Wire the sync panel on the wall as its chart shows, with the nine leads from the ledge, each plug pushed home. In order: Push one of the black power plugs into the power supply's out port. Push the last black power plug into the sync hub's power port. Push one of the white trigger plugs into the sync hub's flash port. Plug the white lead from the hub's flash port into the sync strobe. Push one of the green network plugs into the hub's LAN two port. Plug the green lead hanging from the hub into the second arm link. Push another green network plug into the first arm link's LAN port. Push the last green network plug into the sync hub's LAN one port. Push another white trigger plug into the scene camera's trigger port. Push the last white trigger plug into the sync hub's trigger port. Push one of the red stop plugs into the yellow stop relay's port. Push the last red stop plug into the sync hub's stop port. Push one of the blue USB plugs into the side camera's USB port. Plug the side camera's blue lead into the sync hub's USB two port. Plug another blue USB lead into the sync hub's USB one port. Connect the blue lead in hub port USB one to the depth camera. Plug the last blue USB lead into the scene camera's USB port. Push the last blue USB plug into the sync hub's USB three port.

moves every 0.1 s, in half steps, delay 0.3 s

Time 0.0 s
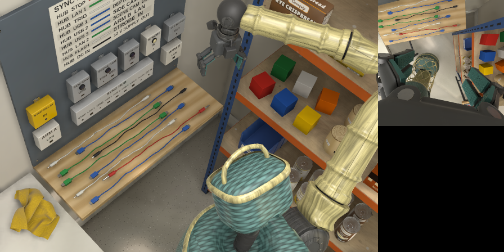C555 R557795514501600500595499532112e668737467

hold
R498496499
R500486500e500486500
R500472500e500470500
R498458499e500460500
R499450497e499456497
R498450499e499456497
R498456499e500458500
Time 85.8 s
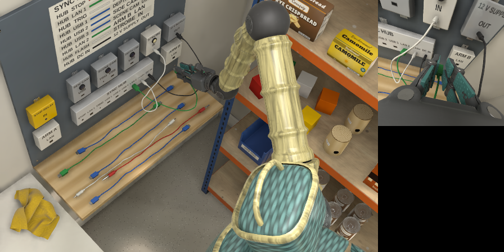C555 R533865569434541563569501572016e578727496

R505528553
R500522543
R498514527
R499508514502498501500
R500502506
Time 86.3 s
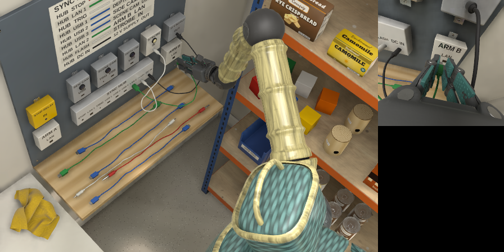C555 R535875587435541564570501571016e580741504

hold
R500498500
hold
hold
hold
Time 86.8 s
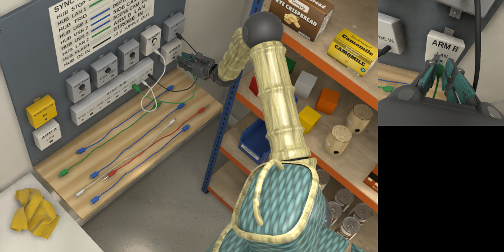C555 R535878593434541563570501572016e581746506

hold
R499498497
R497498497
hold
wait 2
R497504503501500503500
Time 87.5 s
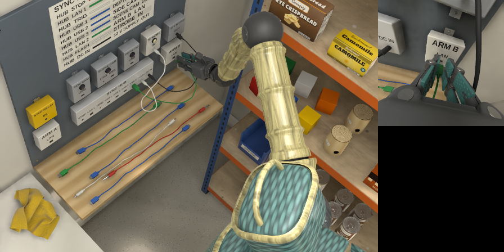C555 R535878593434541563570500572016e580745506

R492508505502500505500
R492508505502500505500
R492502505
R492498505
R492496505
R489498506
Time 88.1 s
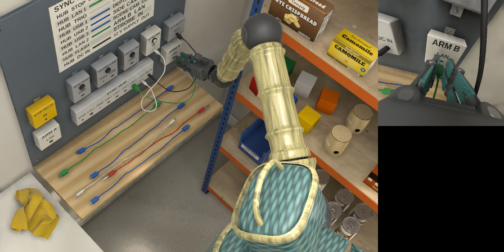C555 R534880594433538564570502572016e581748508

R487498510
hold
hold
R486498509
R482498514503502503500
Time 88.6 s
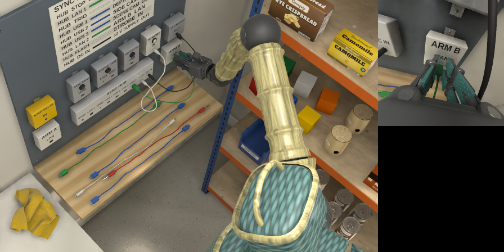C555 R532880595433539564570502572016e580749508

R478498517
R475498520
R477498521
hold
hold
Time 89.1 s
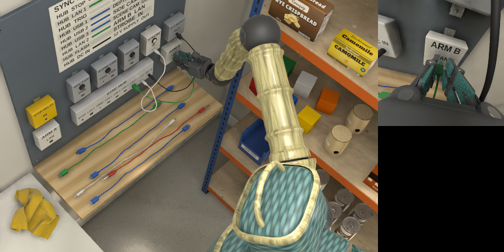C555 R532880596434539564570502571016e579749508

R484498513
hold
R482498514
R481498516
hold
R482498519
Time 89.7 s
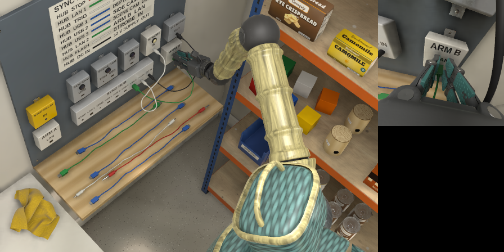C555 R531880597434540564570502571016e579749507

hold
hold
R490498509504500501500
R497500501500500500513
R500500500500500500500
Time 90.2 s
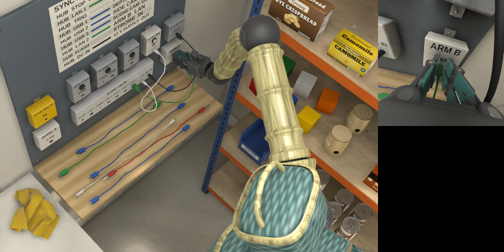C555 R531880597434540564570502571016e579750508

R498500499
hold
R501496496
R508490490
R517482483
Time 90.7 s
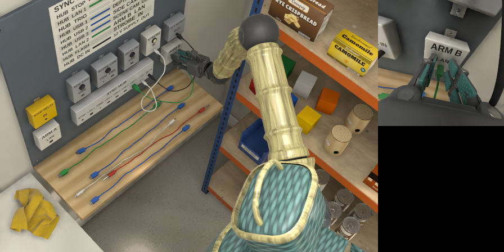C555 R530880597434541563570502571029e579749507

R532472467
R545468451
R558470439
R567474432
R573478428
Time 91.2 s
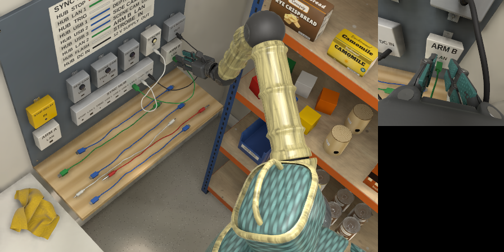C555 R536875592434540564570502571029e582744506

R570478431
R557482443
R540488458
R519494478
R505498493
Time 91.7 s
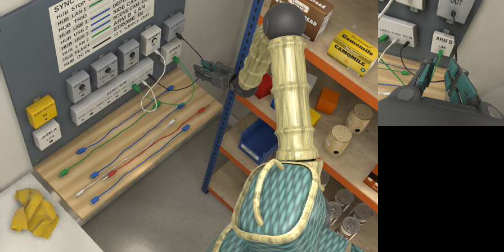C555 R555869574434540564570502571029e592732502

hold
hold
hold
R488500491500496500500
R473504481499492497500
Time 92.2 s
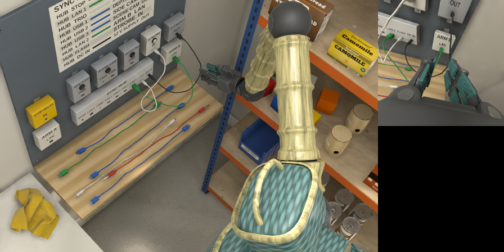C555 R558868570434540564570502571029e595729501

R451510466499486497500
R433514452499482497500
R425520445499478497500
R420522441497476497500
R418522440497476497500
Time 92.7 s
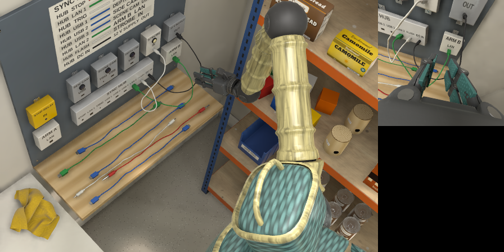C555 R551870565430541558564502577029e592729501

R416522439499476497497
R416522441499478497500
R416524441499478497500
R416524441499476497500
R418524440499478497500
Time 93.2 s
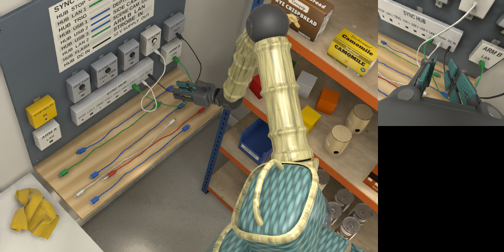C555 R529876550421544542547501588026e580733500

R418524440499478497500e439518487
R418524440499478497500
R416524441500480496500
R417524442500482496500
R417524442500482496500
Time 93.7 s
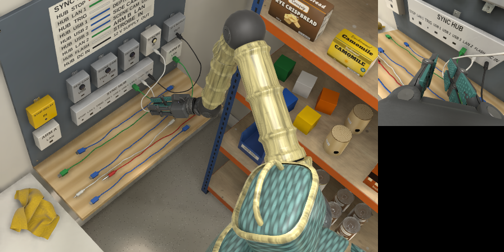C555 R507883534415547524528501596026e565738498

R419524443499482497500
R416524441501482498500
R418524440501482496500
R418524440501482496500
R418524440499484497500
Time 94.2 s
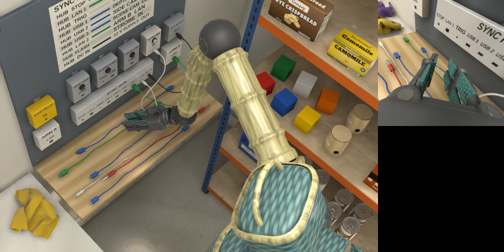C555 R484890518413549509511501599026e549743493

R418524440499484497500
R417522442501482498500
R417524442501482498500
R418524440501482498500
R420526441501482496500
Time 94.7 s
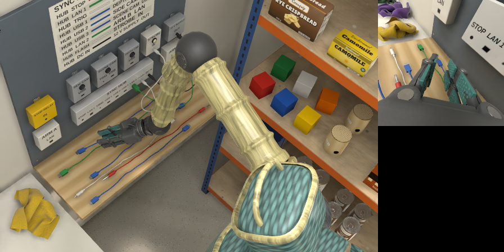C555 R462896502414552496495500600026e533749485

R423524444501484496500
R431522452501486498500
R441518460501486498500
R462514472501490498500
R479508483501496498500
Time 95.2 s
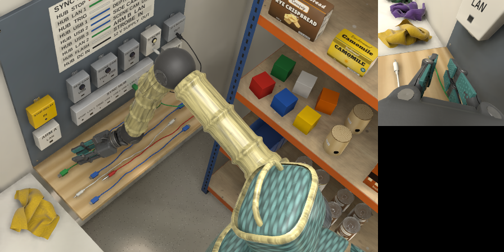C555 R442903488417554483480500598026e519757477

R490502492
hold
hold
hold
hold
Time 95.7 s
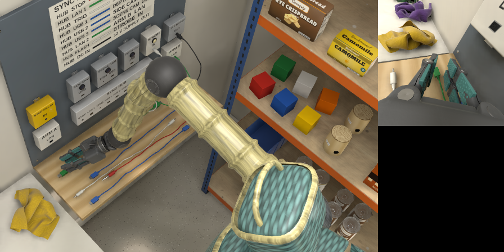C555 R432906481420555478473500596026e514762472

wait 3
R500502500499492502500
R497504501497486503500
R497508503496478505500
R497510501496470505500
R496510500498468506500
R496510500497468507500
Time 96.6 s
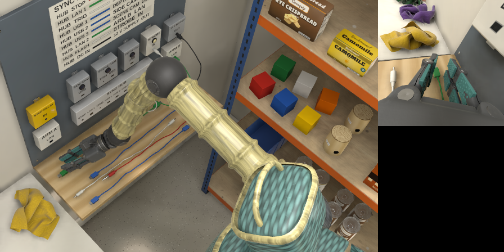C555 R432907481420553471466501594026e514763473

R496510500495468507500
R497512501495468507500
R497514501496472505500
R498516499496478505500
R496516499499488504500
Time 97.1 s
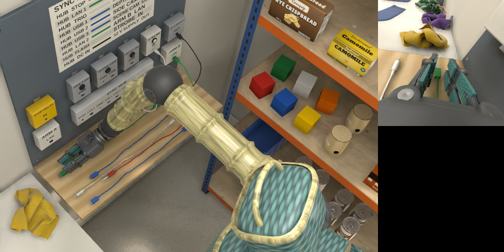C555 R431909481429548449442501582026e513774475

R498518499
R499516497
R499512497500500500500
R498504499
hold
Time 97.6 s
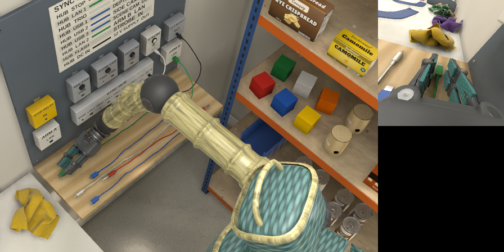C555 R430914482437545437430500571026e511785475

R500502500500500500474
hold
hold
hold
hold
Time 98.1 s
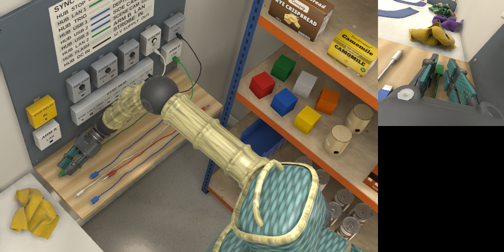C555 R430915481437544437429500571017e511786475

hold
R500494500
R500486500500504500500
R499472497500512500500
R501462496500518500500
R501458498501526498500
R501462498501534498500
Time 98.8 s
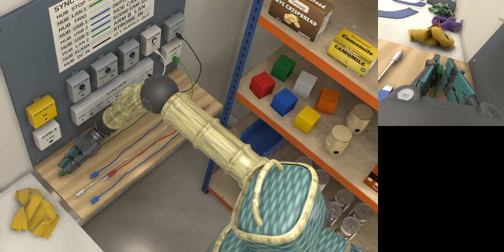C555 R430914482436544437430500572016e511785475

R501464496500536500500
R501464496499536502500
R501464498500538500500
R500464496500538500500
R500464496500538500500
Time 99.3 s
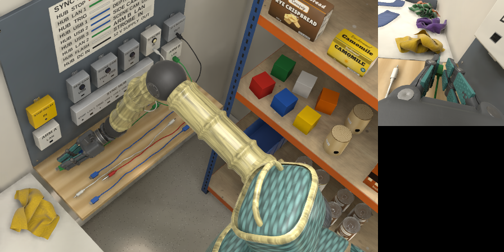C555 R430904481422545456451500587017e515769476

R499466497500538500500
R499468497500538500500
R499468497500538500500
R499468497500538500500
R497468497500538500500
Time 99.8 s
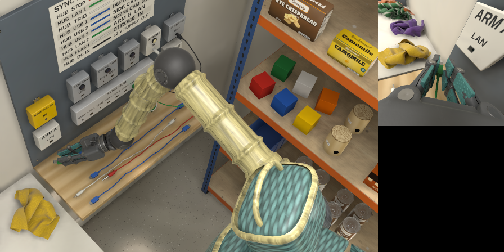C555 R430894480412544486485500599016e519755476

R496468499500538500500
R496472499500538500500
R494472500500538500500
R494472500502538501500
R493474502502538501500
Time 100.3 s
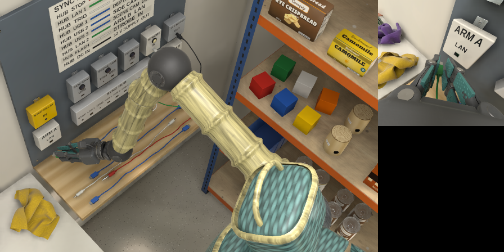C555 R430886480412545517520501598016e515745465

R491480501500540500500
R489484502500538500500e474490445
R490488505500534500500e486498471
R492494503500526500500e489502483
R494496504500516500500
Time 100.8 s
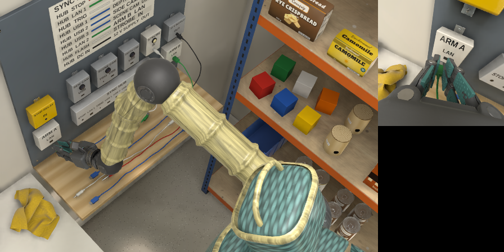C555 R429880480424545546552501585016e506738447

R496498500502508501500e497504501
R498498499e505504515
Re506502513
R499500502500500500500
R500500500
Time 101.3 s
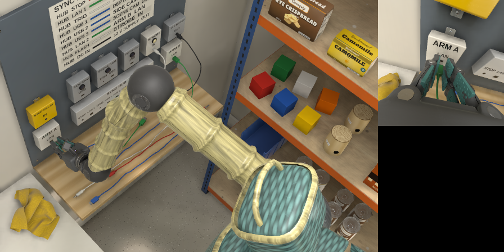C555 R427878481435545561569501573016e504738443

hold
hold
R497506503504502501500
R493510506506502502500
R491510507
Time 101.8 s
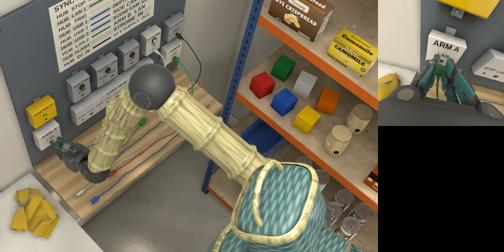C555 R427878481435545561569500573016e505739444

R493504508502500501500
R495500507
R493498506
R492500505
R491500507
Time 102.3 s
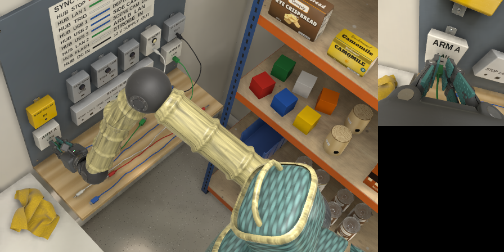C555 R426880483435543563570499572016e503742444

R491500507
hold
hold
R491500507502500501500
R486500514
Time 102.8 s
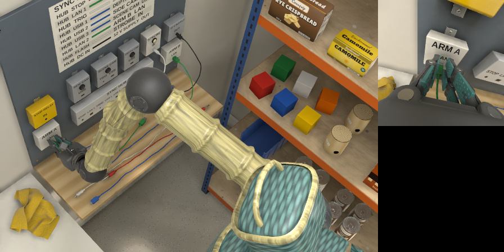C555 R425880484435543563570499572016e503742444

R483500517
R479500520
R483500515505500504500
R485500516506500507500
hold
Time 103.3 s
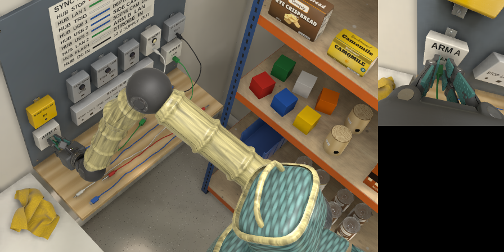C555 R423880485435543563569499572016e503743444

hold
R493498508502500501500
R497498501500500500513
R500498500
R500500500502500501500
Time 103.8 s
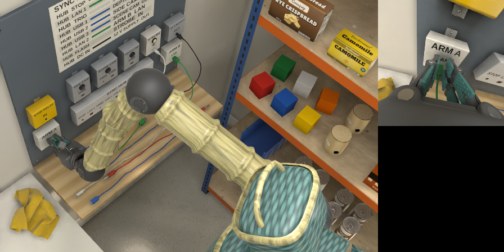C555 R423880485435542563570499572016e502743444

hold
R501498496
R508490490
R515482484
R518478481
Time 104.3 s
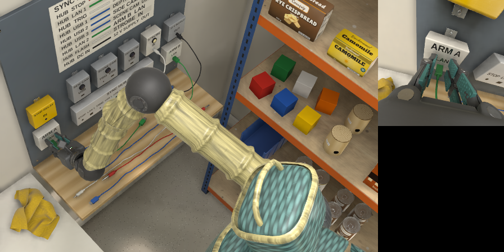C555 R423879485436543563570499572029e502742444

R517480483
R508488490
hold
hold
R502500501
